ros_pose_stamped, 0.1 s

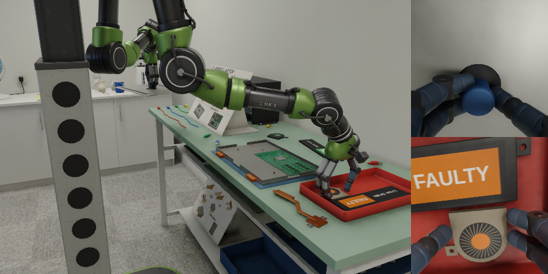R 510 -387 29, -1 0 -100, -100 2 1, 51, tips 0 -35 145, 12 33 147, -12 33 147. L 236 467 213, 0 0 -100, -8 100 0, 12, tips 0 16 144, 12 -13 146, -12 -12 145. Base. Camera -120 -993 423, 37 88 -30, 92 -39 -1
right_pose: {position: {x: 0.5096, y: -0.3871, z: 0.0292}, orientation: {x: 0.698, y: -0.716, z: -0.003, w: 0.001}}
right_gripper: {position: 0.0508}
right_thumb: {thumb_x: 0.0000, thumb_y: -0.0346, thumb_z: 0.1452}
right_index: {index_x: 0.0115, index_y: 0.0332, index_z: 0.1465}
right_middle: {middle_x: -0.0115, middle_y: 0.0333, middle_z: 0.1466}
left_pose: {position: {x: 0.2355, y: 0.4666, z: 0.2134}, orientation: {x: 0.042, y: -0.999, z: 0.000, w: 0.001}}
left_gripper: {position: 0.0115}
left_thumb: {thumb_x: 0.0000, thumb_y: 0.0159, thumb_z: 0.1441}
left_index: {index_x: 0.0115, index_y: -0.0135, index_z: 0.1456}
left_middle: {middle_x: -0.0115, middle_y: -0.0120, middle_z: 0.1453}
base: {forward: 0.0000, left: 0.0000, turn_left: 0.000}

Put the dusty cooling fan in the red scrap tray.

right_pose: {position: {x: 0.5126, y: -0.3889, z: 0.0638}, orientation: {x: 0.697, y: -0.717, z: -0.003, w: 0.002}}
right_gripper: {position: 0.0505}
right_thumb: {thumb_x: 0.0000, thumb_y: -0.0344, thumb_z: 0.1451}
right_index: {index_x: 0.0115, index_y: 0.0338, index_z: 0.1465}
right_middle: {middle_x: -0.0115, middle_y: 0.0339, middle_z: 0.1467}
left_pose: {position: {x: 0.2354, y: 0.4667, z: 0.2141}, orientation: {x: 0.042, y: -0.999, z: 0.001, w: 0.001}}
left_gripper: {position: 0.0000}
left_thumb: {thumb_x: 0.0000, thumb_y: 0.0025, thumb_z: 0.1387}
left_index: {index_x: 0.0115, index_y: -0.0001, index_z: 0.1401}
left_middle: {middle_x: -0.0115, middle_y: 0.0010, middle_z: 0.1394}
base: {forward: -0.0001, left: 0.0000, turn_left: 0.000}
